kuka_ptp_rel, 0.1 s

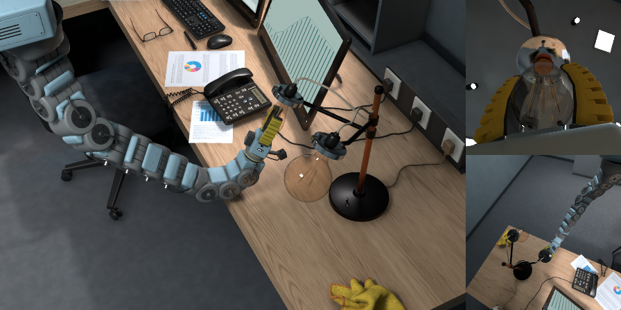R joints 63 11 -17 0 -46 35 157, 694 -177 286, 48 1 88, 47 84 -26, 50. Torso joints 264. Base. Camera 58 -1334 1541, 27 62 -73, 91 -42 -3

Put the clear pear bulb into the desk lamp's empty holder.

PTP_REL {A1 0.13, A2 -0.07, A3 -0.05, A4 0.07, A5 -0.17, A6 -0.06, A7 0.15}
GRIP(76.0)
